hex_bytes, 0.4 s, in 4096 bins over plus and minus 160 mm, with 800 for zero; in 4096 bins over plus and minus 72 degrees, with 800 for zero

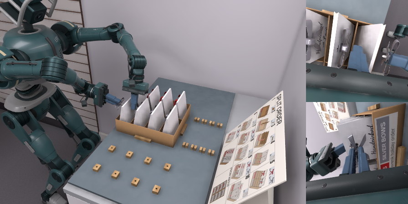R -158 647 967, 90 19 -38, -17 98 8, 7. L -82 650 937, -10 97 -24, -92 0 39, 0. Base. Camera 778, 1 55 83, 100 -1 0

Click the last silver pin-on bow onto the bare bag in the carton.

7FC7FA84380A7FF803F047FE806800800800800FFF800800800
